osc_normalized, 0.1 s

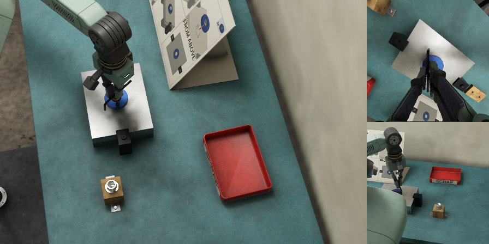R 599 -3 131, -1 0 -100, -58 81 0, 5. Base. Camera 552 -738 1443, 13 42 -90, 98 -21 4

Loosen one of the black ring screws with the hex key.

[0.051, 0.058, 0.002, 0.002, -0.010, 0.198, 0.90, 0.000, 0.000, 0.000]
